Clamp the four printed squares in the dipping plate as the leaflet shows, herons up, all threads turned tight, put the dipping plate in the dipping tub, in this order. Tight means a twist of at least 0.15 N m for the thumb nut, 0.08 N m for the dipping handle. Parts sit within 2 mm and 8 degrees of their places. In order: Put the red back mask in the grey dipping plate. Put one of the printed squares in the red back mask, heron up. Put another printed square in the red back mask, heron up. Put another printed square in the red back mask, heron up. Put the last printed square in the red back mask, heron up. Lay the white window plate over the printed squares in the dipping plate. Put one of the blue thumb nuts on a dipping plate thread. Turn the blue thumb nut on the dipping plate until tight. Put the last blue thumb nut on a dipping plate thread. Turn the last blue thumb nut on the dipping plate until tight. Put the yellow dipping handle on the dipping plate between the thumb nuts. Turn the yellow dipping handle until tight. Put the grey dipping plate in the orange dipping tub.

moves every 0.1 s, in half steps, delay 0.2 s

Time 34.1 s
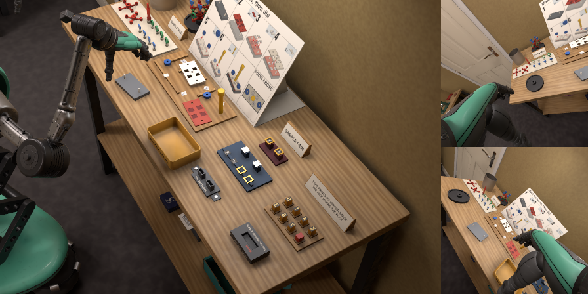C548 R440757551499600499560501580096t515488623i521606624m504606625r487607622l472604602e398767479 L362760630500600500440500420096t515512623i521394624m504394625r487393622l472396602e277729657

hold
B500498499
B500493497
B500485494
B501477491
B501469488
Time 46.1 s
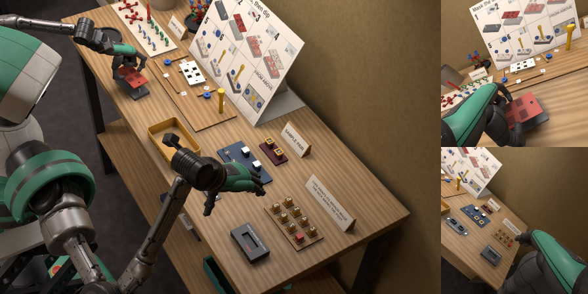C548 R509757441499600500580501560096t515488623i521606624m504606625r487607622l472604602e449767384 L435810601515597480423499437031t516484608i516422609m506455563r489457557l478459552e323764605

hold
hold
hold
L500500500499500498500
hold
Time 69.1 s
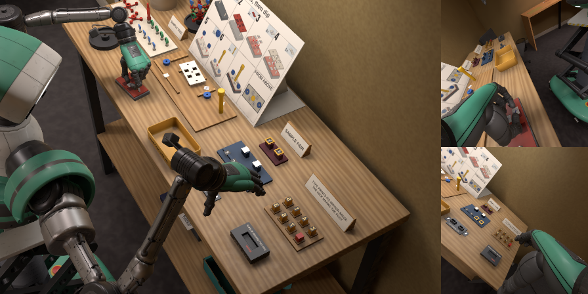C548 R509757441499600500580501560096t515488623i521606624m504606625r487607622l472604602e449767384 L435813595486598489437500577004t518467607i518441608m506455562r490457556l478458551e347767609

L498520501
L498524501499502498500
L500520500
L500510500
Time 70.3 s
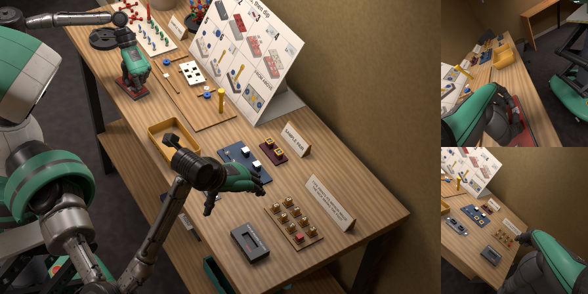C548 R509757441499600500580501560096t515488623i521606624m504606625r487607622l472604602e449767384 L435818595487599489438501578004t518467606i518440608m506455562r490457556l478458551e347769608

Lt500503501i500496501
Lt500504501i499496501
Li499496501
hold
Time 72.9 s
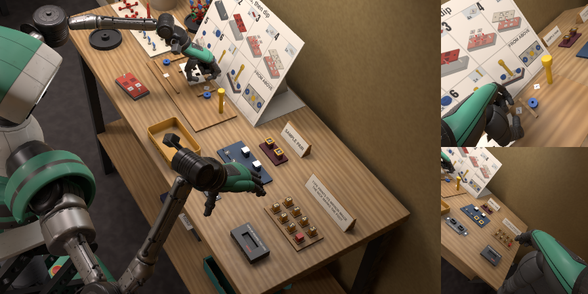C548 R509757441499600500580501560096t515488623i521606624m504606625r487607622l472604602e449767384 L492812599503598482402500483013t517473606i517433608m506456574r490460566l479461560e382761598

hold
hold
hold
L507510501500498500500
L514522502500496500500
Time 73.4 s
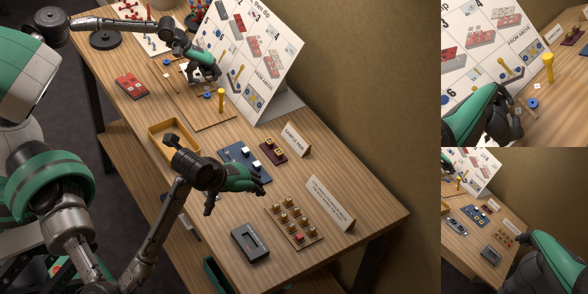C548 R509757441499600500580501560096t515488623i521606624m504606625r487607622l472604602e449767384 L492813599503598483402500482013t517473606i517433608m506456574r490460566l479461560e383761598

L515528499
L509524500
L503520501
L500518500
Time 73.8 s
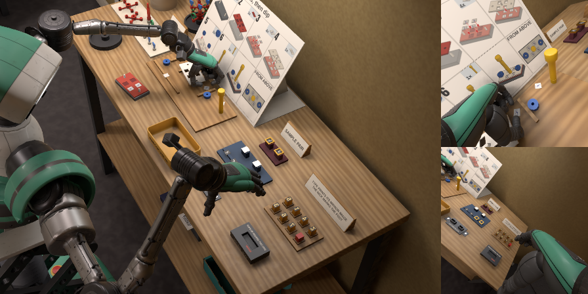C548 R509757441499600500580501560096t515488623i521606624m504606625r487607622l472604602e449767384 L495817599503598483402500480014t517473606i517433608m506456574r490460566l479461560e385763597

hold
hold
hold
Lt500497500i500503500
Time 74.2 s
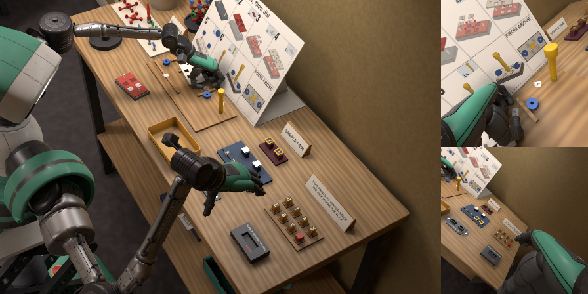C548 R509757441499600500580501560096t515488623i521606624m504606625r487607622l472604602e449767384 L495819600504598483402501480013t517473606i517433607m506456574r490460566l479461560e386765596

Lt500495500i500505500
L498508501
Li500504501
L500508500i500504501
Lt500498501i500504501
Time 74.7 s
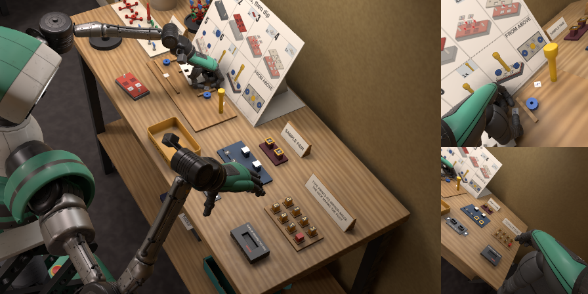C548 R508757441499600500580501560096t515488623i521606624m504606625r487607622l472604602e449767384 L495819600504598483402501480007t517469606i518437607m506456574r490460566l479461560e386765596

Lt500498500i500505500
Lt501498499i501503499l500500499
L497510499i501503498m500500499r500500499l500500498
Lt501496499i501505498m500500498r500500498
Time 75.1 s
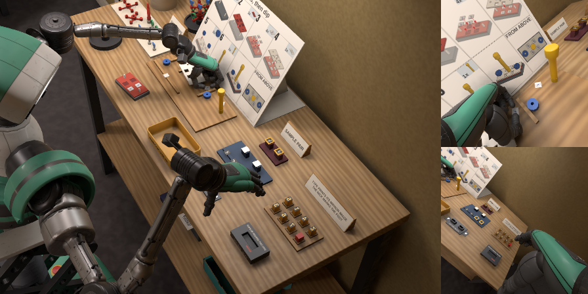C548 R509757441499600500580501560096t515488623i521606624m504606625r487607622l472604602e449767384 L495819600504598483402501480005t517468606i518440608m506456574r490460566l478461560e386765596

Ll501499498
Lt500496499m500500498r500499498
L497510499t500495498i501506498m500500498r500499498
hold
Lt500494497i501507497m500500498r500500498l500500499
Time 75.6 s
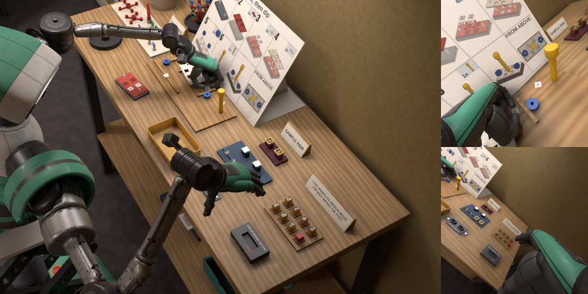C548 R509757441499600500580501560096t515488623i521606624m504606625r487607622l472604602e449767384 L495819600504598483402501480004t518467606i518440608m506456571r490459563l479460557e386765596

hold
Lt500493497i501509496l500500498
L497508499
L497502499t501492496m500500499r500499499
L498494501t501491496i502510495
L498486501e500486500
L497480499t501489494i502512494m500500498r499500499l500499499
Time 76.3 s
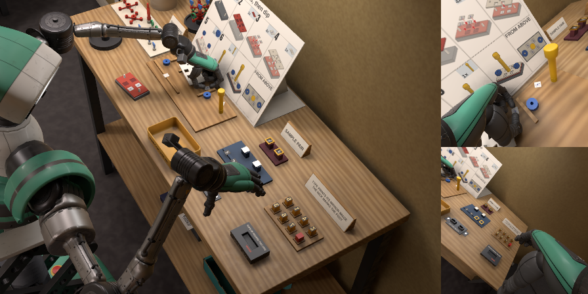C548 R509757441499600500580501560096t515488623i521606624m504606625r487607622l472604602e449767384 L495819599504598483402500480004t518467606i518440608m507456568r490459561l479460555e386765596

L490474498500510500500t501489495i502511495m500500497r499499498l500499498
L479474497500524500500t501491496i502509496m500500497r500499497
L461478496498546501500i502509495m500500497l500499498
L444488493498564501500t500491495m500499498r500499498l500499498
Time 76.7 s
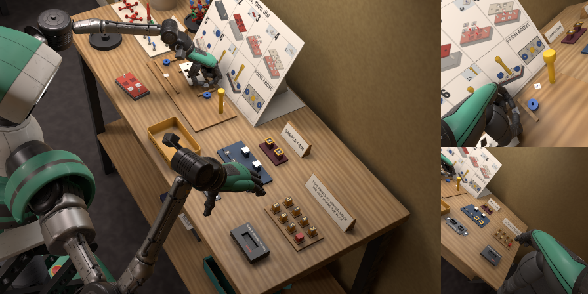C548 R509757441499600500580501560096t515488623i521606624m504606625r487607622l472604602e449767384 L494815599503598483401500484004t518467607i518441608m507456566r490458559l478459553e385762597

L434492496498574501500t500490495i501510495
L430494498498578501500t501488494i502511494
L432494501497580499500t501486492i503513492r500500499e505510497
L434496500497580499500t501484491i503515491
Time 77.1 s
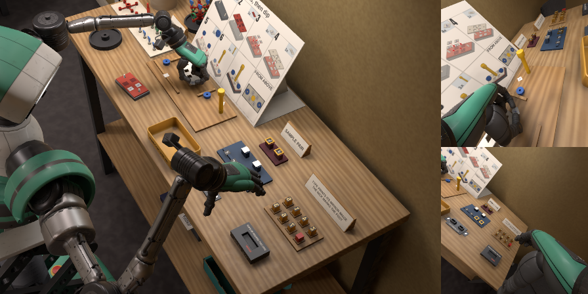C548 R509757441499600500580501560096t515488623i521606624m504606625r487607622l472604602e449767384 L482812598495599484404500528004t518467607i518441608m507455563r490457557l478458551e381766599

L435498502498580501500t502483490i500516489
L433500503499580503500t502489494i500509495
L431498504498578501500i501510495
L430498502498578501500t501502503i500500503m500501511r500503510l501503509
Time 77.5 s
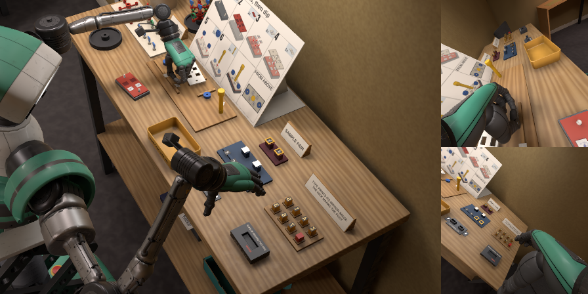C548 R509757441499600500580501560096t515488623i521606624m504606625r487607622l472604602e449767384 L468812599488599489434500575000t517460603i520449604m507455563r490457556l478458551e382768598

L428498503499580503500t501499503e515490490
L439498502499568503500t500498502i499500502
L468496502499538503500t501499499i500501499
L489500501t501497498i501504498m500500497r500500497l500500497
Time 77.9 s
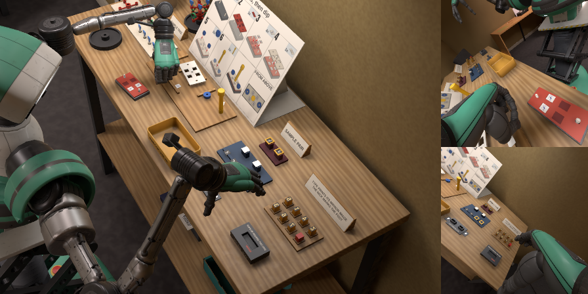C548 R509757441499600500580501560096t515488623i521606624m504606625r487607622l472604602e449767384 L454812600484599497483500599000t517460607i520448608m507456573r490460565l479461559e385768597

Lt501498499i501503499l501500497
Lt500498499i500503499m500500497r500500497
L500500500500500500500m500500497l500500498
L500492500500492500500t500499499i499500499m500500498r500499499l500499499
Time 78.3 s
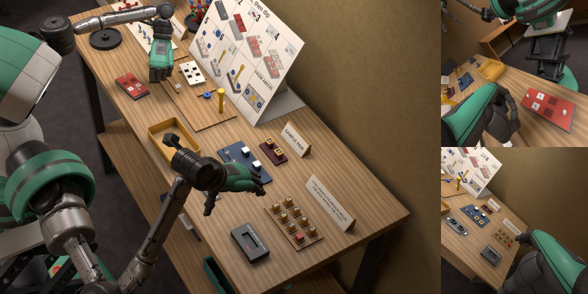C548 R509757441499600500580501560096t515488623i521606624m504606625r487607622l472604602e449767384 L452812600483598498493500600000t518460606i520449608m507456571r490460563l479461557e386767596

L504484500500482500500t500505500i499494500m500500501r500499501l500500501
L507484501500462500500t500510500i498487500m500501504r500499503
L510492502502442499500t500511501i498487500l500501502
L512498503502428499500m499500502r500500502l500500502
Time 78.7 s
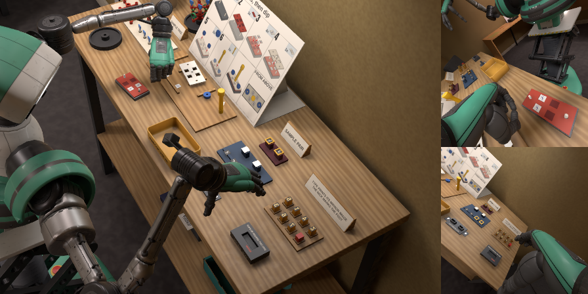C548 R509757441499600500580501560096t515488623i521606624m504606625r487607622l472604602e449767384 L453810600483598497485500599000t517463606i519445607m507456570r490460563l479461557e385767597

L512498503500424500500t500503500m499500502e427500532
L514498502500422500500r500501501e425496529
L514500502502422499500m500500501l500500501e425494524
L514500502501422497500e430494520
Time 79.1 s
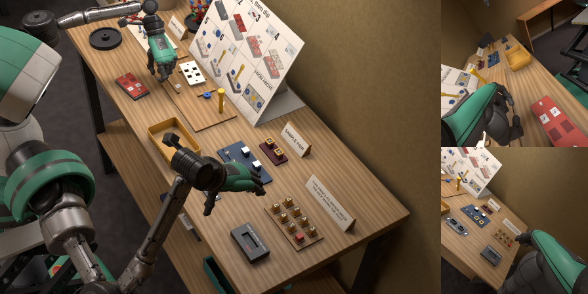C548 R509757442499600500580501560096t515488623i521606624m504606625r487607622l472604602e449767384 L455809600486598489439500579011t517472607i517434607m506457574r490459565l479461559e373768603

L514498502501422497500
L513500500502422499500
L513500500502422499500
L513498500501422497500
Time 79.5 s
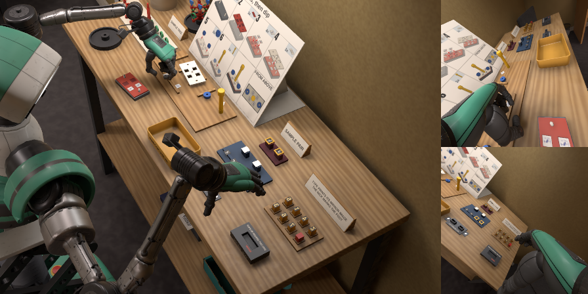C548 R509757441499600500580501560096t515488623i521606624m504606625r487607622l472604602e449767384 L458809600494598484407500536011t517472606i517434608m506457574r490460566l478461560e359766607

L513498498499422498500e477472502
L514498498500422500500e496470500
L515498499500422500500e508476498
L515500499502420499500e522480496
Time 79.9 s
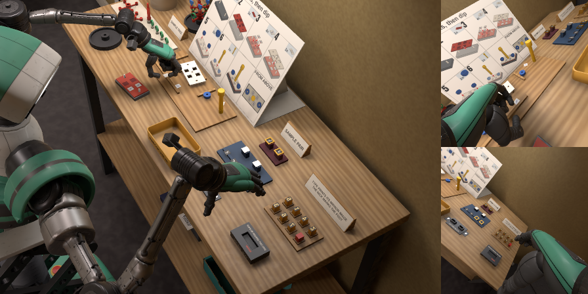C548 R509757441499600500580501560096t515488623i521606624m504606625r487607622l472604602e449767384 L461809600504598483402500482011t517472606i517434608m506457574r490460566l478461560e351762608

L515500499502420499500
L514498498502420499500
L514500498500422500500
L517500499500422500500e573488481
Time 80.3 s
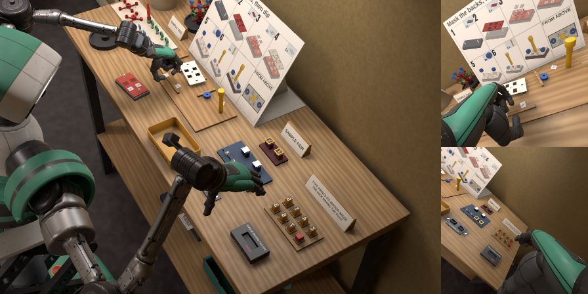C548 R509757441499600500580501560096t515488623i521606624m504606625r487607622l472604602e449767384 L465809600512598487426501433011t517472606i517434608m506457574r490460566l478461560e355758608

L517500499500422500500e583490474
L516498497501420502500e587494468
L514500496501420502500e586498462
L514502496501422502500e581500457
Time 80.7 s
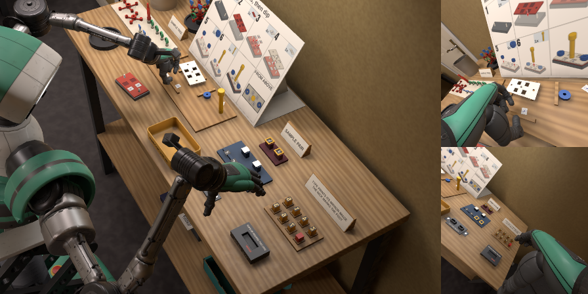C548 R509757441499600500580501560096t515488623i521606624m504606625r487607622l472604602e449767384 L468809600517598495472500404011t517472606i517434608m506457574r490460566l478461560e369756604

L514502498500422500500e582508453
L512504497500424500500e576514451
L510504498500430500500e569516450
L510506498501448502500e552512455
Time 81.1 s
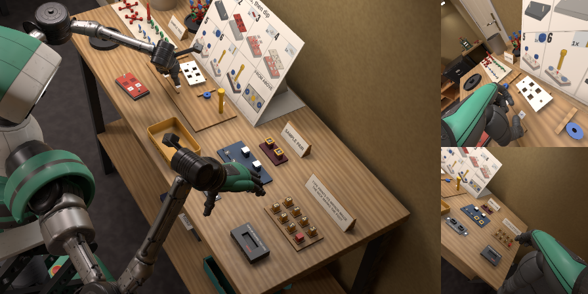C548 R509757441499600500580501560096t515488623i521606624m504606625r487607622l472604602e449767384 L471810600517598506534500406011t517472606i517434608m506457574r490460566l478461560e389757593

L508518498501470502500
L504518500500486500500
hold
L500502500
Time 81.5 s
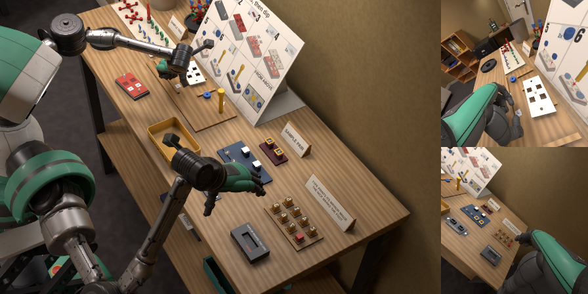C548 R509757441499600500580501560096t515488623i521606624m504606625r487607622l472604602e449767384 L473812600514598510557500418011t517472606i517434608m506457574r490460566l478461560e397759587

hold
hold
L500502500
L495512503500498500500
L491522504500496500500
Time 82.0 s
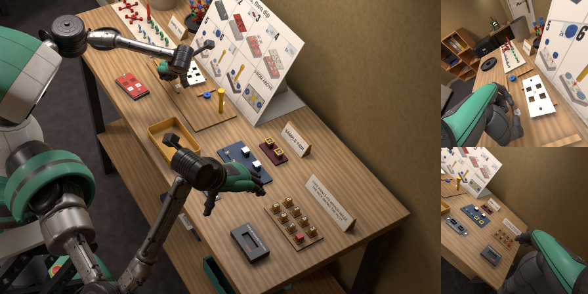C548 R509757441499600500580501560096t515488623i521606624m504606625r487607622l472604602e449767384 L473813600514598510557500418011t517472606i517434608m506457574r490460566l478461560e397760587

L490524502
L494522501
L496520502
L498518501
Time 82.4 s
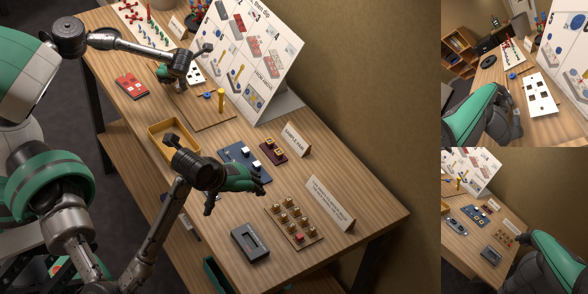C548 R509757441499600500580501560096t515488623i521606624m504606625r487607622l472604602e449767384 L472817601514598510559500419011t517472606i517434608m506457574r490460566l478461560e397762587

L500512500
hold
L499510498498500501500i500500501
hold
